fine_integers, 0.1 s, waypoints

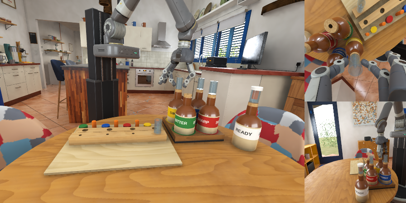R 585 -4 248, -3 0 -100, -98 -19 3, 35, tips 0 -31 176, 30 95 176, 0 27 178, -30 95 176. Camera 936 -707 348, -58 77 -26, 79 61 5
58499,-437,24811,24088,-19866,-348,3470,0,-3085,17563,3035,9489,17642,0,2716,17820,-3034,9498,17633

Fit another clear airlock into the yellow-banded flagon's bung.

58490,-431,24799,23912,-20038,-413,5279,0,-3985,17563,3034,11189,16742,0,3816,17820,-3034,11198,16733
